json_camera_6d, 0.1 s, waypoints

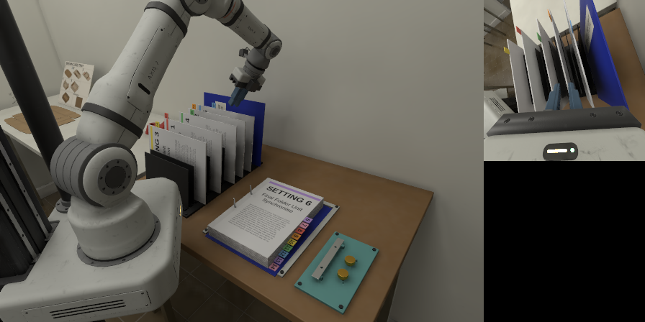R -26 -205 1065, -47 69 55, 73 -4 68, 15. Base. Camera 609, -8 -87 -49
{"arm": {"position": [-0.026, -0.205, 1.065], "rotation": [-0.490, -0.721, 0.490, 0.734, -0.038, 0.678], "gripper": 0.015}, "base": [0.000, 0.000, 0.000]}

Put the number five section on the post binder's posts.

{"arm": {"position": [-0.040, -0.216, 1.094], "rotation": [-0.558, -0.682, 0.474, 0.711, -0.099, 0.696], "gripper": 0.015}, "base": [0.000, 0.000, 0.000]}
